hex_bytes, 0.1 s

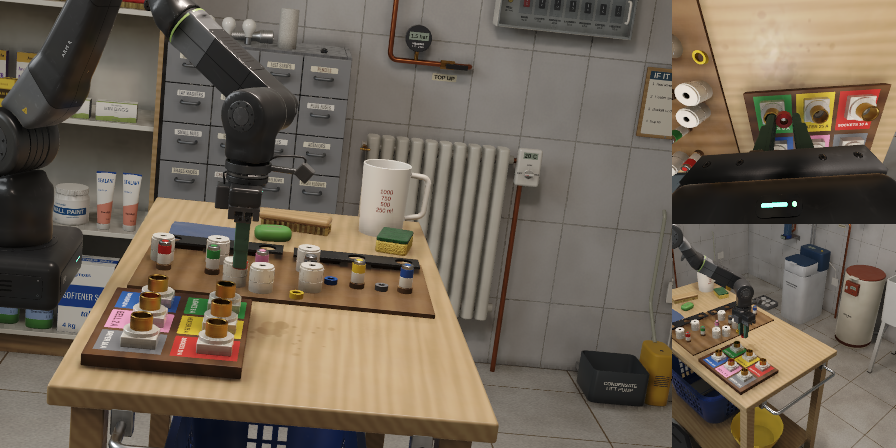R -97 483 1658, 0 100 1, 5 1 -100, 23. Base. Camera 1447, 3 24 97, 99 -10 0

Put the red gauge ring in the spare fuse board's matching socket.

7D292E809800800800D82800800800
